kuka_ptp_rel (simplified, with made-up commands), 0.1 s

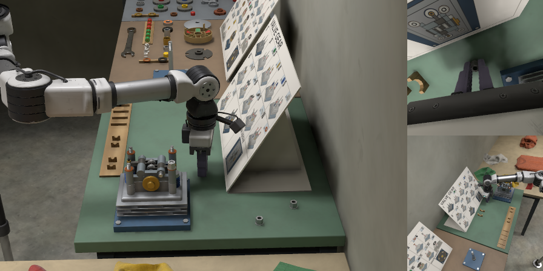R joints 67 96 -94 89 -84 86 28, 760 -218 15, 0 0 -100, -11 -99 0, 13. Torso joints 583. Base. Camera 749 -1532 890, 1 86 -51, 100 -2 -1

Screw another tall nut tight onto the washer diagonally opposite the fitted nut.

PTP_REL {A1 0.41, A2 0.45, A3 0.70, A4 0.32, A5 0.39, A6 0.64, A7 -5.28}
GRIP(0.2)
